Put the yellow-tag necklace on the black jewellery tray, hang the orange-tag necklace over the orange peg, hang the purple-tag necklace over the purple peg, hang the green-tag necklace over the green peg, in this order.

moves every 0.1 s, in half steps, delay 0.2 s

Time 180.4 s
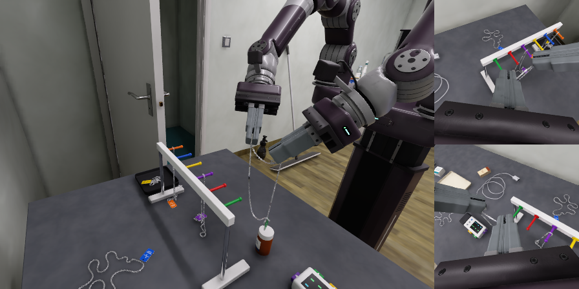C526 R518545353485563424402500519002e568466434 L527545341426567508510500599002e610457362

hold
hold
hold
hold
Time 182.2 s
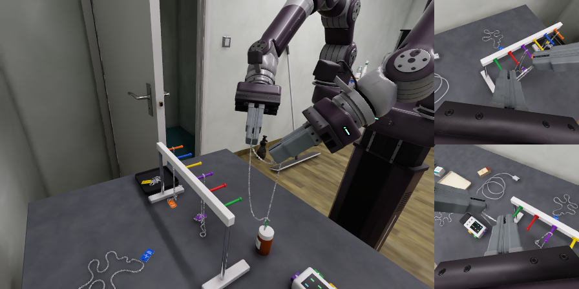C526 R518545353485563424402500519002e568466434 L527545341426567508510500599002e610457362

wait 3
R497500499 L496500499
R492504494 L491502497
R484508490 L484506490
R479510486498502501500 L479510486499498503500
R473514481 L472512484
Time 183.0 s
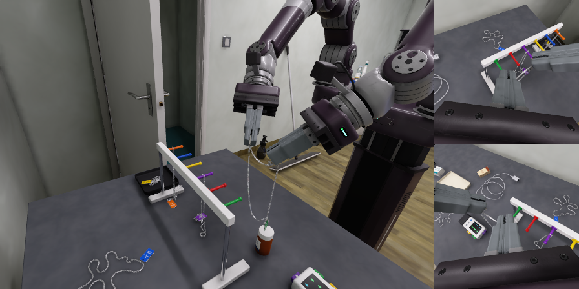C526 R516546351485564424402500519002e567468433 L525546340427567508510499599002e608459361

R470516478498502501500 L469514483499498503500
R467518477496504501500 L465520482499498504500
R470522478 L463528484
R476524485 L466534492499500503500
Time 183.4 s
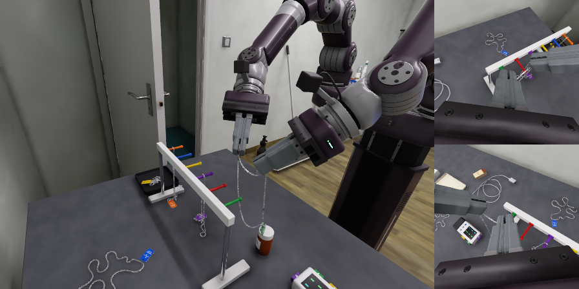C526 R510550346484563424402500521002e562475429 L517550335425566507509500600002e603465358

R486526494498502501500 L470536497499502503500
R497530505 L475534502
R506532513 L483530506
R512530519500500500500 L489530510499502503500
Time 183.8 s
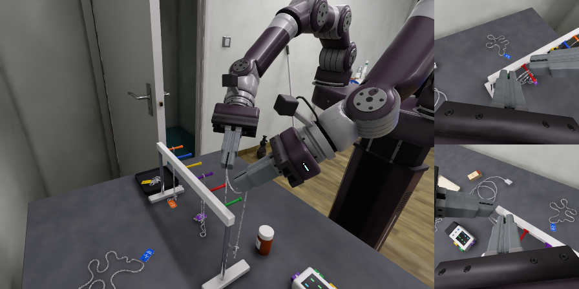C526 R506556344483562423402500522002e560482427 L510558334425565508510500599002e597473355

R518526524502500499500 L494526513
R521526525 L497520511501502502500
R520522523 L499514509
R517516520
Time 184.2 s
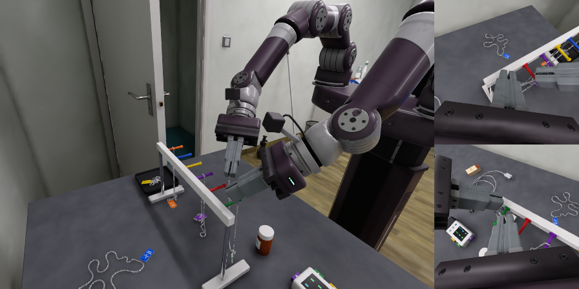C526 R509563348483562424402500522002e560484429 L508564335424564509512500599002e594479355

R513510513502500499500
R509506508
L501498502
hold
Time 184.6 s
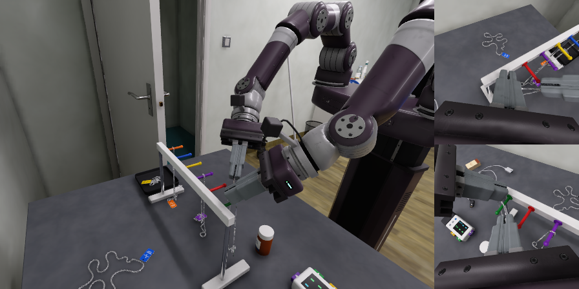C526 R512566350483563424402500522002e561484429 L507565336424564509512500599002e594480355

hold
hold
hold
L501496504
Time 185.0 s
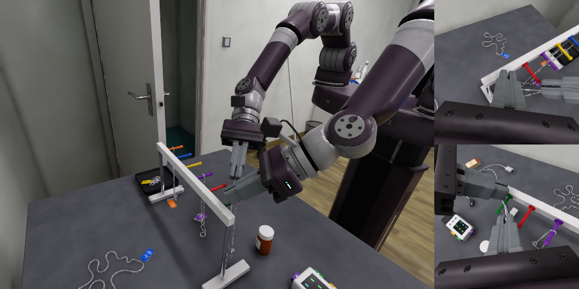C526 R512566350483563424402500522002e561484429 L507566336424564509512500599002e594480355

L502496506
hold
hold
hold
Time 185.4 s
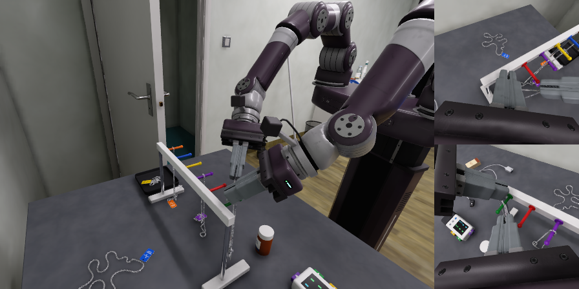C526 R512566350483563424402500522002e561484429 L507565336424564509512500599002e594480355

hold
hold
hold
hold
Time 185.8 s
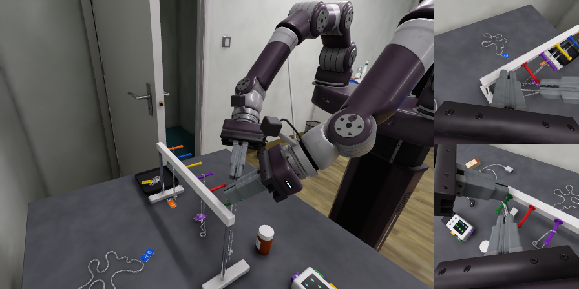C526 R512566350483563424402500522002e561484429 L507565336424564509512500599002e594480355

hold
hold
hold
hold
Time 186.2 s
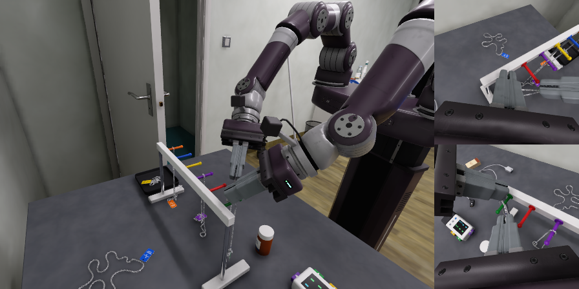C526 R512566350483563424402500522002e561484429 L507565336424564509512500599002e594480355

hold
hold
hold
hold
